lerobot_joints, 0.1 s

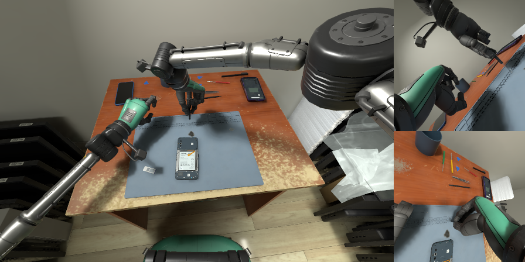R joints 103 0 -110 67 77 -84 95, 556 30 838, -26 -4 -97, 85 -49 -20, 0, tips 15 36 125, 21 49 123, 4 52 123, -9 33 67, -19 34 62. L joints 9 39 -22 106 -18 -4 46, 574 161 824, 74 -24 -63, -53 37 -76, 11, tips 17 -29 106, 18 -65 108, 7 -44 74, -10 -40 66, -21 -39 60. Torso joints 217. Base. Head 0 44. Camera 148 0 1258, 60 0 -80, 0 -100 0
{"right_j1.pos": 102.6, "right_j2.pos": 0.3, "right_j3.pos": -110.3, "right_j4.pos": 66.9, "right_j5.pos": 76.8, "right_j6.pos": -83.8, "right_j7.pos": 95.1, "right_grip.pos": 0, "right_thumb_x.pos": 15.5, "right_thumb_y.pos": 36.5, "right_thumb_z.pos": 124.7, "right_index_x.pos": 21.0, "right_index_y.pos": 48.8, "right_index_z.pos": 122.7, "right_middle_x.pos": 4.2, "right_middle_y.pos": 51.8, "right_middle_z.pos": 123.0, "right_ring_x.pos": -8.7, "right_ring_y.pos": 32.8, "right_ring_z.pos": 67.2, "right_little_x.pos": -19.5, "right_little_y.pos": 33.8, "right_little_z.pos": 62.2, "left_j1.pos": 9.0, "left_j2.pos": 38.9, "left_j3.pos": -22.3, "left_j4.pos": 106.3, "left_j5.pos": -18.5, "left_j6.pos": -3.6, "left_j7.pos": 45.8, "left_grip.pos": 11, "left_thumb_x.pos": 17.4, "left_thumb_y.pos": -28.6, "left_thumb_z.pos": 106.3, "left_index_x.pos": 17.8, "left_index_y.pos": -64.8, "left_index_z.pos": 107.8, "left_middle_x.pos": 6.5, "left_middle_y.pos": -43.6, "left_middle_z.pos": 74.0, "left_ring_x.pos": -9.6, "left_ring_y.pos": -40.0, "left_ring_z.pos": 65.9, "left_little_x.pos": -20.9, "left_little_y.pos": -39.2, "left_little_z.pos": 59.7, "t1.pos": 216.9, "forward.pos": 0.0, "left.pos": 0.0, "turn_left.pos": 0.0, "pan.pos": 0.1, "tilt.pos": 43.9}

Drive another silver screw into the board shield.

{"right_j1.pos": 102.7, "right_j2.pos": 0.4, "right_j3.pos": -110.3, "right_j4.pos": 67.2, "right_j5.pos": 76.8, "right_j6.pos": -83.9, "right_j7.pos": 95.3, "right_grip.pos": 0, "right_thumb_x.pos": 14.9, "right_thumb_y.pos": 40.7, "right_thumb_z.pos": 123.5, "right_index_x.pos": 20.9, "right_index_y.pos": 47.5, "right_index_z.pos": 121.7, "right_middle_x.pos": 4.4, "right_middle_y.pos": 50.0, "right_middle_z.pos": 122.5, "right_ring_x.pos": -8.8, "right_ring_y.pos": 32.0, "right_ring_z.pos": 67.8, "right_little_x.pos": -19.0, "right_little_y.pos": 33.4, "right_little_z.pos": 62.5, "left_j1.pos": 9.0, "left_j2.pos": 38.9, "left_j3.pos": -22.3, "left_j4.pos": 106.3, "left_j5.pos": -18.5, "left_j6.pos": -3.6, "left_j7.pos": 45.8, "left_grip.pos": 12, "left_thumb_x.pos": 17.3, "left_thumb_y.pos": -28.0, "left_thumb_z.pos": 106.5, "left_index_x.pos": 18.0, "left_index_y.pos": -64.7, "left_index_z.pos": 107.8, "left_middle_x.pos": 6.5, "left_middle_y.pos": -43.7, "left_middle_z.pos": 74.2, "left_ring_x.pos": -9.6, "left_ring_y.pos": -40.0, "left_ring_z.pos": 65.8, "left_little_x.pos": -20.6, "left_little_y.pos": -39.3, "left_little_z.pos": 59.8, "t1.pos": 216.9, "forward.pos": 0.0, "left.pos": 0.1, "turn_left.pos": 0.0, "pan.pos": 0.2, "tilt.pos": 43.9}
